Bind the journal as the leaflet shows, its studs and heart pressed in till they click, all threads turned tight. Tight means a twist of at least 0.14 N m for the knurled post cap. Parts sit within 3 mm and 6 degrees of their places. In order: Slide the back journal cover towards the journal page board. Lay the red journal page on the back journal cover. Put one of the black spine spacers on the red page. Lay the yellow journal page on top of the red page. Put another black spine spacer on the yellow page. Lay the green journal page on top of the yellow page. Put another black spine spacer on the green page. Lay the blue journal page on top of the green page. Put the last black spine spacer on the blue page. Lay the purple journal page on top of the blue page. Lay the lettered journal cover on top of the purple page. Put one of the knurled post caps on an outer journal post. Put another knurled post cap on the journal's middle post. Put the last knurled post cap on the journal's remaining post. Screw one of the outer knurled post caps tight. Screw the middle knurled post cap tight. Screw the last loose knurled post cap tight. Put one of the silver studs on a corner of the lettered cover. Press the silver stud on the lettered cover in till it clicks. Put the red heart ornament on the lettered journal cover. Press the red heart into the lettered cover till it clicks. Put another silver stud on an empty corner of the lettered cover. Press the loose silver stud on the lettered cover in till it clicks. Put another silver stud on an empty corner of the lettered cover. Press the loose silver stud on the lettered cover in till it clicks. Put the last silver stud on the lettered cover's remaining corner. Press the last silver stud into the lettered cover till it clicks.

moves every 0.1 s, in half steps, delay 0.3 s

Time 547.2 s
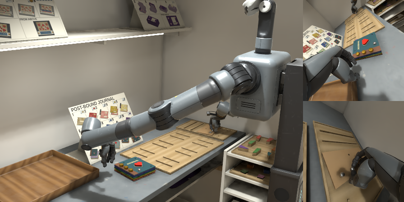C517 R600704789499600505490495599002t517531606i525557608m506544574r487540566e647581745 L456685629500600500463500407029t517476624i526430625m506430624r487460567e514609567

Ri500496499m500500497
Rm500500497r500500497
R502502499m500500497 L498500501
R502498499
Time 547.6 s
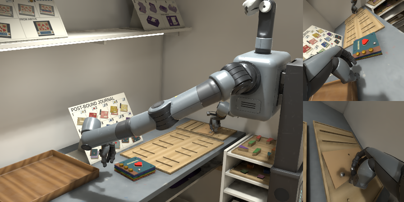C517 R600704789499600505490495599002t517531606i525556609m506544570r487540562e647581745 L456685629500600500463500407029t517476624i526430625m506430624r487460567e514609567

R502490499t501504499m500500497r500501498 L498500504
R499476498 L497500502500498500500
R498458497 L497500502
R495448494500498500500 L497500500
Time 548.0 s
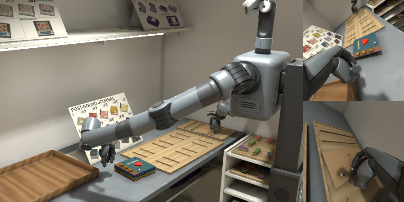C517 R600704789499600505490495599002t517531607i525555609m506544567r487540560e648581745 L456685629500600500463500407029t517476624i526430625m506430624r487460567e514609567

R486448478500496500500
R474454462500494500500 L500500500
R462470443500492500500e497480500
R448484429500488500500
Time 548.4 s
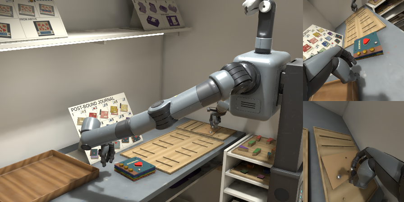C517 R600695788499600505489495599001t517532607i525555609m506544565r487541558e652573744 L455685629500600500464500407029t517476624i526430625m506430624r487460567e514609568

R439494416500486500500
R437500410499486498500
R438500409499486498500
R438500409500486500500e456520508
